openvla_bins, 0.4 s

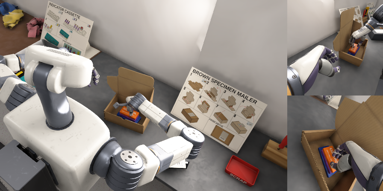R -75 89 1377, -7 68 73, -21 -73 65, 20, tips 15 29 124, 21 64 125, 4 64 125, -12 65 122, -28 67 109. L -284 -66 1384, 25 92 32, -89 34 -29, 21, tips 16 -29 124, 22 -65 126, 4 -65 126, -12 -65 122, -28 -67 109. Base. Camera 1134, 6 -68 -73

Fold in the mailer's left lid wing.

128 128 128 128 128 128 52 128 128 128 128 129 128 128 128 128 128 128 128 128 128 128 139 101 138 95 93 66 54 128 128 128 128 128 128 128 128 128 128 128 128 128 128 128 128 128 128
